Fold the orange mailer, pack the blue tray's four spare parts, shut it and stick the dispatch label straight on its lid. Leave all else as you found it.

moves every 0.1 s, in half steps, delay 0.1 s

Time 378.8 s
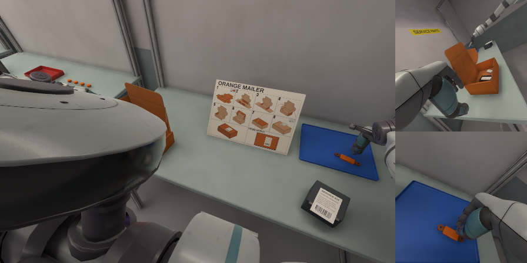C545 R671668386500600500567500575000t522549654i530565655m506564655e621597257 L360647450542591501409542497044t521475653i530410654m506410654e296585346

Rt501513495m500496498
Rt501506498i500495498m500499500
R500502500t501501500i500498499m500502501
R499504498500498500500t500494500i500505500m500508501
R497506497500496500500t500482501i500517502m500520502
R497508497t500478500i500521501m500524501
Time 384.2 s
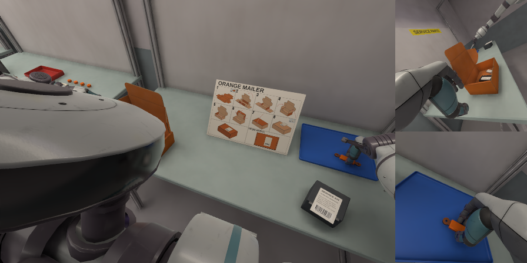C545 R670682385503600504565495576024t521535653i530579655m506580654e620601256 L360647450542591501409542497044t521475653i530410654m506410654e296585346

R500512500m500496498
hold
hold
R503512501493500503500t502512497i499491498m500496499
R503512503488500507500t501509498i499493498m500497499
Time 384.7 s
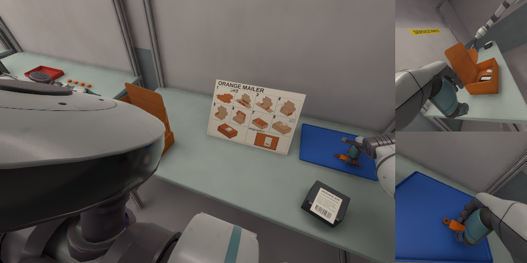C545 R670682385503600504565495576023t521536653i530579655m506580654e620601256 L360647450542591501409542497044t521475653i530410654m506410654e296585346

R502512506492500506500t501507498i499494498m500498499
Rt501506499i500496499m500499500
Ri500498500m500500501
Rt501506499
Rt501505499
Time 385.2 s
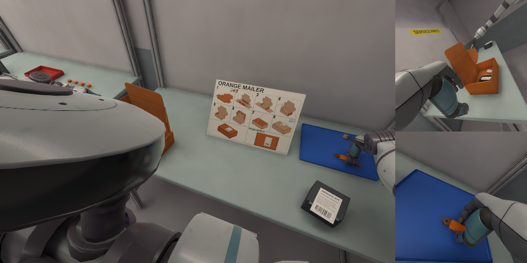C545 R670682385499600499565501576024t521534653i530578655m506580654e620601259 L360647450542591501409542497044t521475653i530410654m506410654e296585346

hold
Rt502507498m500499499
R500510500t502513497i500494498m500497499
Rt503520495i500490497m500495498
R500508500i500489497
R500506500
hold
R500506500
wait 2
R500502500
R500496500
R500490500
R500480500
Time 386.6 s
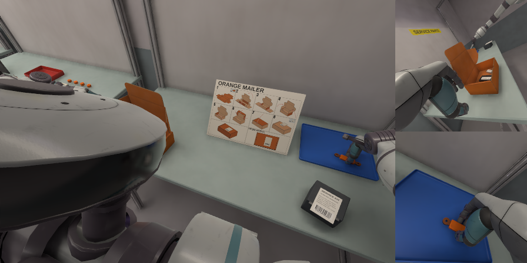C545 R670681385499600499565501576023t521536653i530578655m506580654e620601259 L360647450542591501409542497044t521475653i530410654m506410654e296585346

R500468500
R500456500
R500448500e503480497
R500446500e503478497
R500464500e502486499
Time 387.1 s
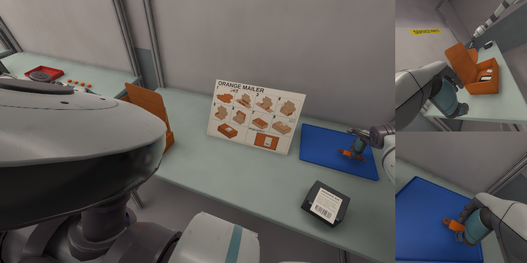C545 R670672385499600499565501576023t521536653i530578655m506580654e620598258 L360647450542591501409542497044t521475653i530410654m506410654e296585346

R499488498
hold
hold
hold
hold
R477448488500492500500 L493478490501488497500t500504500i500496500m500495500
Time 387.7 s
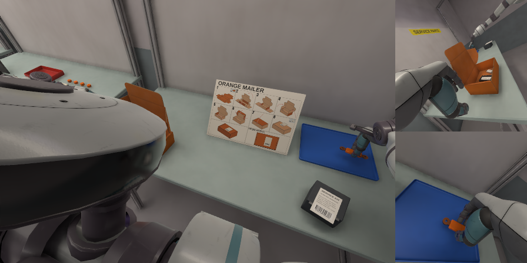C545 R671669385499600499565501576023t521536653i530578655m506580654e621596257 L360647450542591501409542497044t521475653i530410654m506410654e296584346

R455404476500484500500 L490456481501478497500t500508500i500492500m500492500e480438448
R446408475500484500500e503470455 L485450474501478497500t500510500i500490500m500489500e478450444
R449456483499486503500 L488464477501484497500t500511500i500489500m500489500e484478457
R454482500499486503500 L492472491501486497500t500511500i500489500m500489500e486490462
R454494504498486501500 L494482492499486498500t500511500i500489500m500490500e487490460
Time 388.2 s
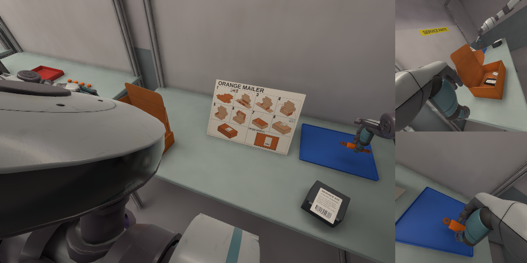C545 R661653381500600499557501582023t521536653i530579655m506580654e621592249 L358638446543590508411544485066t521485653i530399654m506398654e293575336

R425486502500478500500 L494466487500482496500t501511500i500490500m500490500e484486448
R386482497501466502500 L492450477502476495500t501511500i500490500m500489500e482484438
R360482497501458502500 L501440476504474494500t500511500i500490500m500489500e483484435
R354488499501458502500 L515444480502476495500t500511500i500493501m500489500e486492443
R356492505501460502500 L535450490502480495500t500510499i500494500m500490500e489506455
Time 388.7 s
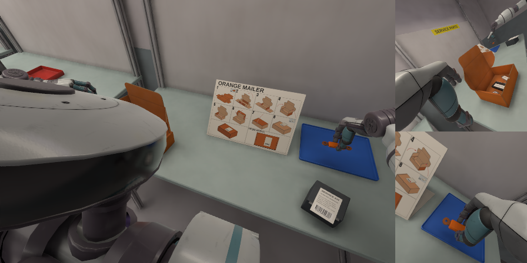C545 R637650382500600499536501593023t521536653i530579655m506580654e621591244 L357628442544589516417547469102t521503653i530381655m505381654e289572322

R358498509499460503500 L547456497502484495500t500507499i500493499m500493500e492520471
R357498511499460503500 L552458499503486497500e494524481
R355498512499462503500 L554460499503488497500e495526489
R354502510499464503500 L553462497503488497500e498516494
R355504512501466502500 L554460499504488494500e499498494
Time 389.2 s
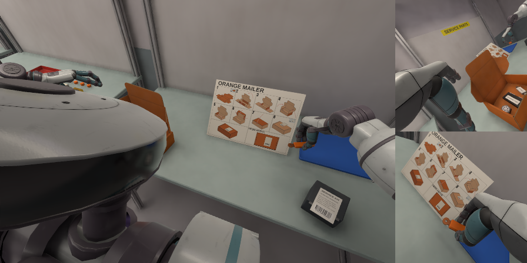C545 R600649383500600499502501600023t521536653i530579655m506580654e621591246 L368616441543587524424549458119t521514652i530371654m505370654e286576315

R357508516501466502500t501518495 L554460499504488494500e501488497
R357508516501466502500 L556462498503490497500
R357506518501468502500e496506571 L552462499503490497500
R356508514499468503500e493508579 L549468498503490497500
R358506515501468502500e490510583 L532476499503492497500
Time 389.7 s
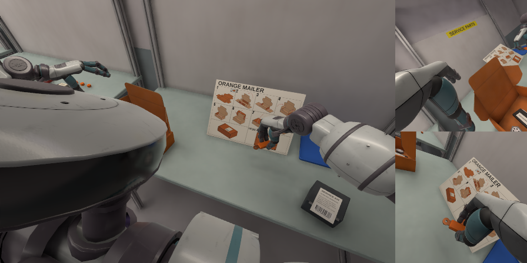C545 R563651387500600500472500596023t520536653i530579655m506580654e621593260 L383606441543585530430553452119t521514652i530371654m505370654e287573315

R367506514501468502500e486514584
R408504509500478500500e489510561
R460500504
hold
hold
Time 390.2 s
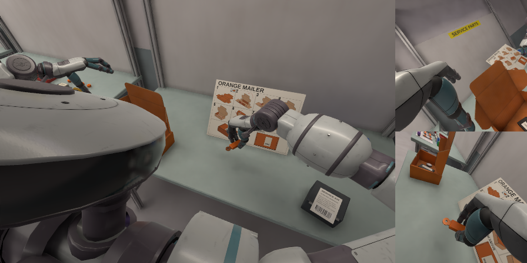C545 R536652390501600500452501588023t520536653i530579655m506580654e618595277 L386603441543584532433554450119t521514652i530371654m505370654e287572315

hold
L500500500
R499500503
R500500504
R501500502
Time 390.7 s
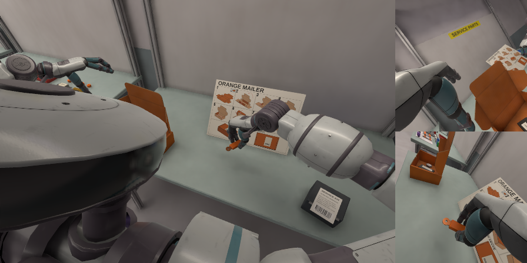C545 R536652390500600500452500588023t520536653i530579655m506580654e618596277 L387603441544584532433554450119t521514652i530371654m505370654e287572315

hold
hold
hold
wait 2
B498503500
B494508500
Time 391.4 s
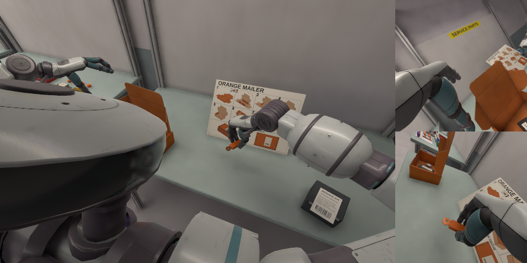C545 R536652390500600500452500588023t520536653i530579655m506580654e618596277 L387603441543584532433554450119t521514652i530371654m505370654e287572315

B490514500
B487519500
B484524500
B481528500
B479531499
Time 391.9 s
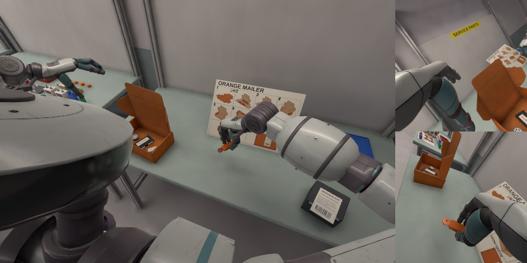C545 R525652388500600500452500588023t520536653i530579655m506580654e609596275 L376603439543584532433554450119t521514652i530371654m505370654e278572313

B477534499
B475537500
B474538500
B474538500
Rt503518495 B474538499
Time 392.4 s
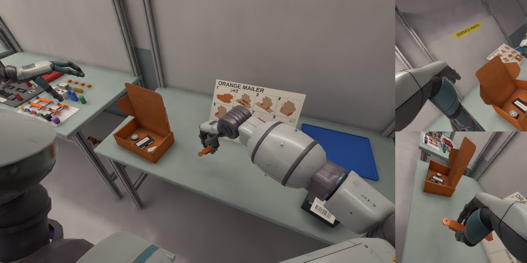C545 R503652384500600500452500588023t520536653i530579655m506580654e588596271 L354603435544584532433554450119t521514652i530371654m505370654e257572309

B475538500
B476536500
B477533500
B479530499
B482527499
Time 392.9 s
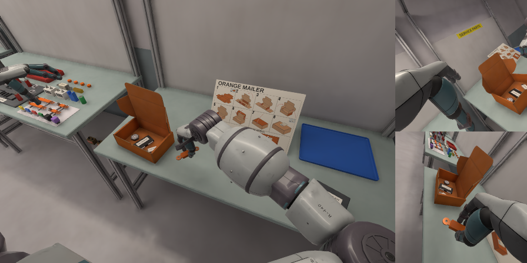C545 R481652379500600500452500588023t521536653i530579655m506580654e565596266 L332603431544584532433554450119t521514652i530371654m505370654e234572305

B485523500
B488518500
B492512500
B495507500
hold
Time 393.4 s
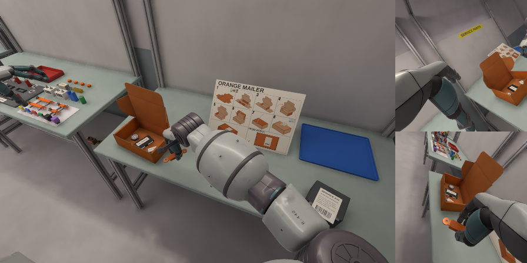C545 R470652377501600500453500588023t521536653i530579655m506580654e552596264 L320603428544584532433555450119t521514652i530371654m505370654e221572303

L504500500
hold
hold
hold
hold
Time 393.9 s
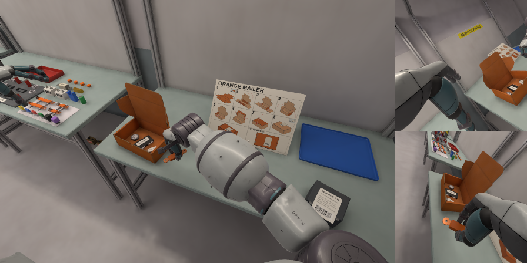C545 R470652377500600500452500588023t521536653i530579655m506580654e551596263 L321603428544584532432554450119t521514652i530371654m505370654e220572303

hold
hold
hold
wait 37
R455502526
R409506550
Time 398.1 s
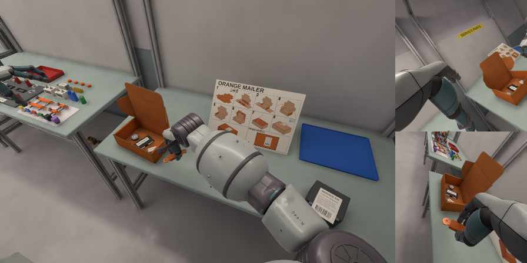C545 R470652377500600500452500588023t521536653i530579655m506580654e551596263 L320603428544584532432554450119t521514652i530371654m505370654e220572303

R381510567500498500500e459514627
R384510570500496500500e450508626
R391508575500492500500e444510622
R400510580502486499500e437514617
R405514589503480501500e429514613
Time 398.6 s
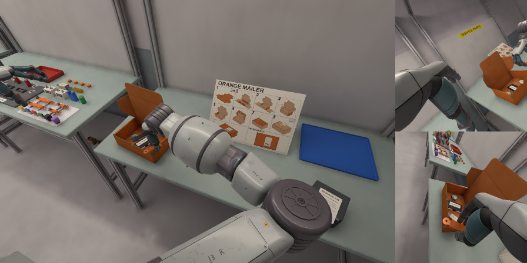C545 R444654393500600499450501587023t521536653i530579655m506580654e541599293 L320603429544584532432554450119t521514652i530371654m505370654e220572303

R410518595501476502500e426514606
R414520598501474502500e420514602
R421522595502476499500e418516592
R455536576503484501500e440526558
R491554554e464532528
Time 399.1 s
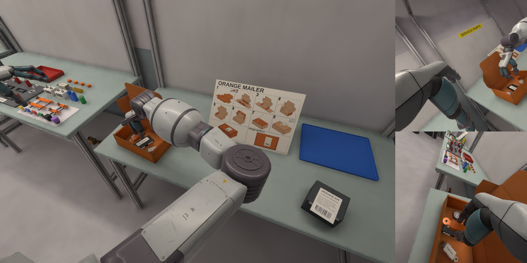C545 R421659417500600499434501575023t521536653i530579655m506580654e521602320 L320603428543584532432554450119t521514652i530371654m505370654e220572303

R512582528e485544505
R508592509e491548495
R504572500
R500536500
R499510498502500499500
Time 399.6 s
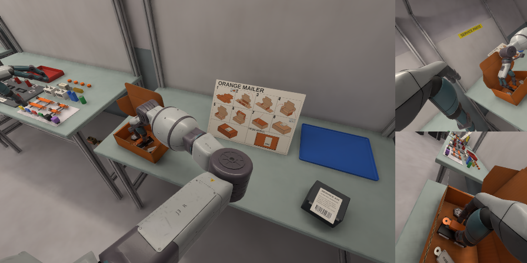C545 R420677425500600499431500573023t521536653i530579655m506580654e515612324 L321603428544584532432554450119t521514652i530371654m505370654e220572303

hold
hold
hold
hold
hold
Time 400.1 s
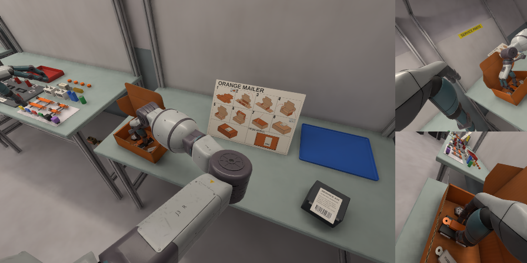C545 R420679425500600500431500573023t521536653i530579655m506580654e515613323 L320603428544584532432554450119t521514652i530371654m505370654e220572303

hold
hold
hold
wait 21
Rt501519495
hold
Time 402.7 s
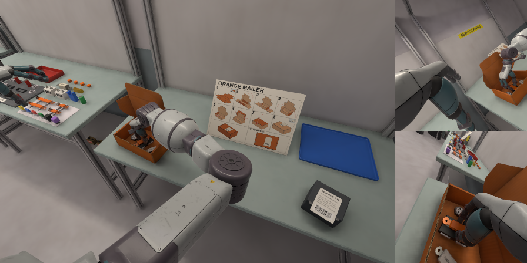C545 R420679425500600500431500573023t521536653i530579655m506580654e515613323 L320603428544584532432554450119t521514652i530371654m505370654e220572303

hold
hold
hold
hold
hold
hold
hold
hold
hold
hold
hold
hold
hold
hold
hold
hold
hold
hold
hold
Rt503518495m501494498
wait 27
Rt503515496i499491497m500495498 L551502508500498500500
R500502500t501506498i500496499m500498499 L604506514e517502569
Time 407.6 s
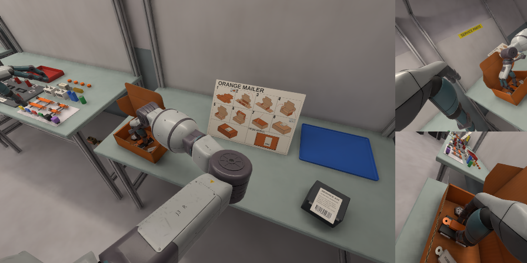C545 R420679425500600500431500573023t521536653i530579655m507580654e515613323 L321603428543584533433554450119t521514652i530371654m505370654e220572303

R501504502t500499500i501500500m500501500 L629508516500498500500e522510586
Ri500501500 L621506517500496500500e524520586
R501492502m500501500 L613502514502496499500
R499464498t499500500i500501500m500501500 L610504513
R500436500t500498500i500502500m500503500 L610504513502498499500
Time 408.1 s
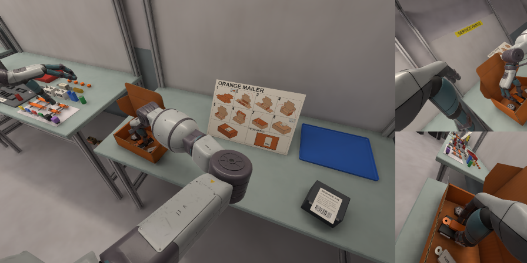C545 R420678425500600500431500573026t521534653i530580655m507582654e515613323 L351605432542584533434554448119t521514652i530371654m505370654e226575323

R501430487500504500500t500494500i500507500m500506500e515460495 L617504515502496499500
R503440466500512500500t500491500i500510500m500509500e526460484 L632504517502494499500
R503444451500516500500t500490500i500511500m499510500 L643506519
R502448445500518500500t501491500i500509500m499509500 L646508520502494499500
R521460443500516500500 L644512521502492499500
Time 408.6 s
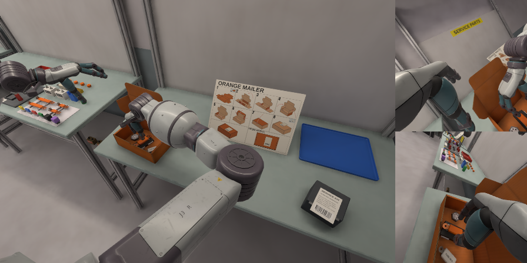C545 R420661417500600500438500578048t521524653i530592655m506593654e520604321 L384607437542584534435554446119t521514652i530371654m505370654e241598351

R547480436498514501500m500502500 L642520521502490499500
R567494432498512501500e559490429 L640524522502488499500
R573498432498510501500t500499500e558488423 L642530521502486499500
R573498432498510501500e555490420 L638534521503486501500
R571498432497510499500 L631538522503486501500
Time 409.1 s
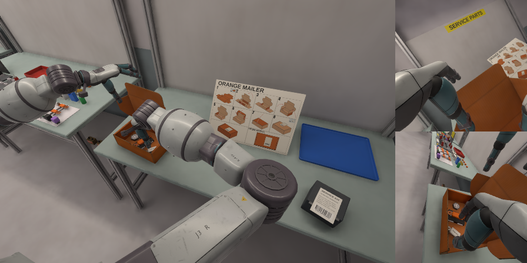C545 R434657400500600501448499585056t522520653i530596655m506596654e533601305 L420613443539584537441554440119t521514652i530371654m505370654e274621377

R564504442491508493500 L601554517503490501500
R554512459477506488500 L558576514e553548501
R532520478476502489500 L519568509e513534490
R510526493486500493500 L501536506e501516493
R500528500 Le498506496
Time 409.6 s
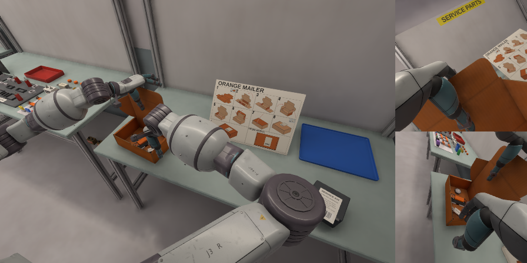C545 R448660389506599489453513587056t521520653i530596655m506596654e541598293 L437627446536584540444554437119t521514652i530371654m505370654e296633383

R500524500
R502522499
L501502502500498500500
Ri500502500
L502502504
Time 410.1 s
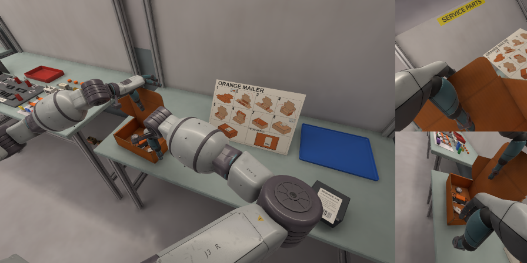C545 R447662389505599490453511587056t521520653i530595654m506596654e540600293 L437627446536584541444554437119t521514652i530371654m505370654e296634382

hold
hold
R504516498i499503501
L503502503
L506502504
Ri500503501
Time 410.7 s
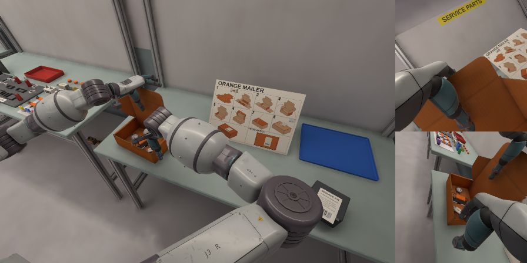C545 R447662389505599490453511587056t521520653i530595654m506596654e540600293 L437627446536584541444554437119t521514652i530371654m505370654e296634382

hold
L501502502
hold
hold
Ri500504501
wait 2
